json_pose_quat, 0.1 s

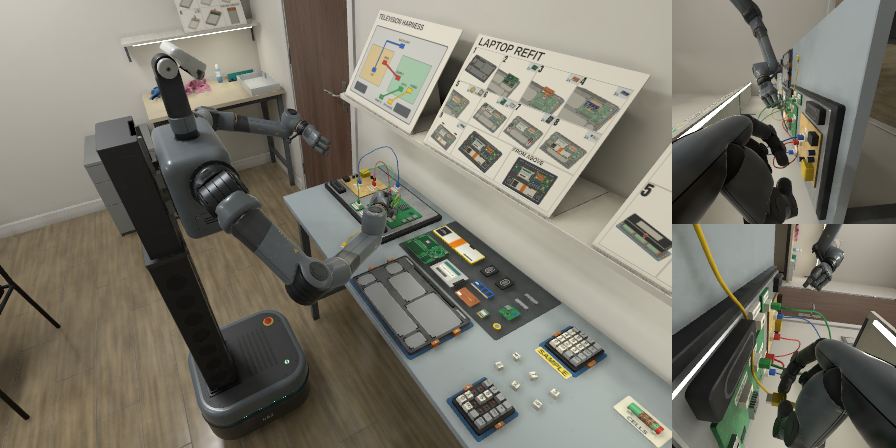R 636 -138 77, 86 11 -49, -1 98 21, 0, tips 16 34 108, 25 57 110, 6 45 63, -14 42 57. L 603 297 114, 70 -31 -64, 25 95 -19, 5, tips 17 -31 108, 25 -61 109, 6 -44 75, -13 -40 67. Base. Camera -11 -1042 877, 33 71 -62, 89 -46 -6
{"right": {"position": [0.636, -0.138, 0.077], "rotation": [0.496, 0.050, 0.862, 0.093], "gripper": 0.000, "thumb": [0.016, 0.034, 0.108], "index": [0.025, 0.057, 0.110], "middle": [0.006, 0.045, 0.063], "ring": [-0.014, 0.042, 0.057]}, "left": {"position": [0.603, 0.297, 0.114], "rotation": [0.403, 0.079, 0.901, -0.139], "gripper": 0.005, "thumb": [0.017, -0.031, 0.108], "index": [0.025, -0.061, 0.109], "middle": [0.006, -0.044, 0.075], "ring": [-0.013, -0.040, 0.067]}, "base": [0.000, 0.000, 0.000]}

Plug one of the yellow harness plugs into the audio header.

{"right": {"position": [0.637, -0.138, 0.064], "rotation": [0.503, 0.048, 0.858, 0.093], "gripper": 0.001, "thumb": [0.021, 0.055, 0.095], "index": [0.023, 0.036, 0.093], "ring": [-0.013, 0.042, 0.057]}, "left": {"position": [0.603, 0.298, 0.114], "thumb": [0.017, -0.032, 0.107]}}
